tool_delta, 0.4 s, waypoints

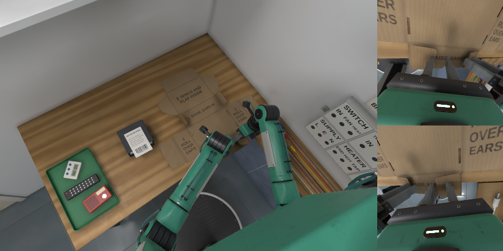R 309 954 311, -26 95 -16, 80 30 52, 30. L 226 955 255, 26 95 15, 80 -30 52, 30. Camera 1839, 8 93 35, 100 -8 0

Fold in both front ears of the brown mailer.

R500500513497500500501 L500500512503500500499
